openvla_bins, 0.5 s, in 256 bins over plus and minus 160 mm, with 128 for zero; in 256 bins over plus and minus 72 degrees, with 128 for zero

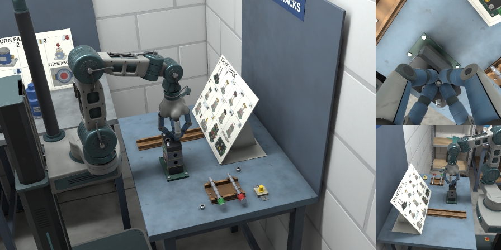R -44 34 1659, 6 84 54, 21 52 -83, 11, tips 0 -14 156, 15 0 157, 0 16 156, -15 0 156. Base. Camera 1080, -5 -84 -54

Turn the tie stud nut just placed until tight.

129 128 127 129 140 136 0 128 123 132 135 128 135 128 134 134 122 128 135 128 128 128
